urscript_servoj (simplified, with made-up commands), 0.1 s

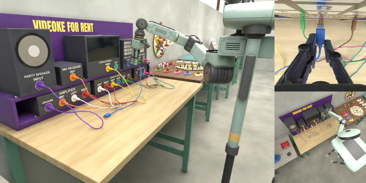R joints 59 106 -70 91 101 -100 36, 763 -92 177, 19 0 -98, 1 -100 0, 16. Torso joints 562. Base. Camera 102 976 369, 49 -82 -31, -86 -52 1
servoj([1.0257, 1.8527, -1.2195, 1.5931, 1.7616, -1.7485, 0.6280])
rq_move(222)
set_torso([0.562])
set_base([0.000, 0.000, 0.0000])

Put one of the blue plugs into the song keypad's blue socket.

servoj([1.0094, 1.8514, -1.2251, 1.5682, 1.7492, -1.7449, 0.6126])
rq_move(255)
set_base([0.000, 0.000, 0.0001])
